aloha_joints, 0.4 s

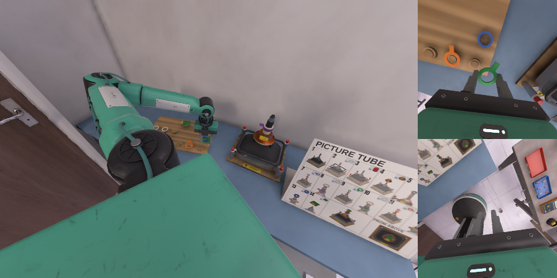R joints 121 63 -103 123 -71 95 -131, 454 -291 339, 1 0 -100, 17 -99 1, 18. L joints 92 101 -111 125 -102 74 76, 345 513 88, 0 0 -100, 77 -64 0, 42. Torso joints 632. Base. Head 59 47. Camera 94 69 643, 35 58 -73, 86 -52 0
[1.600, 1.760, -1.944, 2.174, -1.779, 1.289, 1.326, 0.38, 2.113, 1.096, -1.805, 2.141, -1.240, 1.651, -2.285, 0.16, 0.632, 0.000, 0.000, 0.000, 1.030, 0.819]

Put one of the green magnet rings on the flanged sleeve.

[1.613, 1.686, -1.859, 2.179, -1.716, 1.368, 1.013, 0.29, 2.113, 1.097, -1.805, 2.142, -1.240, 1.651, -2.285, 0.16, 0.632, 0.000, 0.000, 0.000, 1.027, 0.819]
